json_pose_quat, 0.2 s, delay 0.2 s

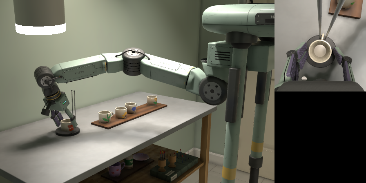R 788 257 46, 8 -46 -88, -98 -18 0, 72. Base. Camera -264 1103 495, 60 -76 -23, -78 -62 0
{"arm": {"position": [0.788, 0.257, 0.046], "rotation": [0.155, 0.744, -0.623, 0.186], "gripper": 0.072}, "base": [0.000, 0.000, 0.000]}

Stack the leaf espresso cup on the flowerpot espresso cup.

{"arm": {"position": [0.769, 0.278, 0.087], "rotation": [0.154, 0.744, -0.623, 0.186], "gripper": 0.076}}
